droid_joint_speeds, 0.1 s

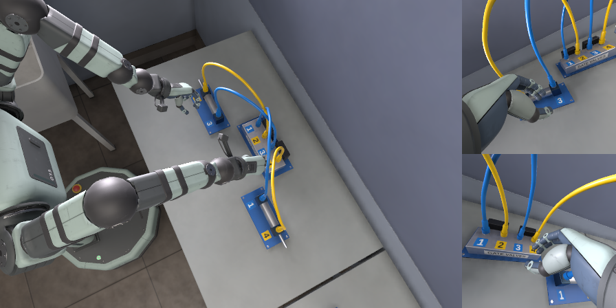R joints 131 6 5 87 3 -1 29, 668 -195 118, 19 37 -91, 89 -45 1, 25, tips 13 20 105, 20 58 106, 5 58 105, -8 34 55. L joints 140 -1 24 109 15 12 34, 559 44 118, 11 -40 -91, -97 -26 -1, 24, tips 12 -21 104, 20 -58 105, 5 -58 105, -8 -34 55. Torso joints 658. Base. Camera 452 -400 1009, 17 26 -95, 91 -42 5

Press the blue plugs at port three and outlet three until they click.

[0.43, 0.08, -0.05, 0.89, 0.01, 0.45, -0.01, 0.70, 0.000, 0.000, 0.000, 0.000, 0.000, 0.000, 0.000, 0.000, 0.000, 0.000, 0.000, 0.000, 0.32, -0.02, 0.15, 0.70, 0.15, 0.34, 0.33, 0.70, 0.000, 0.000, 0.000, 0.000, 0.000, 0.000, 0.000, 0.000, 0.000, 0.000, 0.000, 0.000, 0.000, 0.000, 0.000, 0.00]
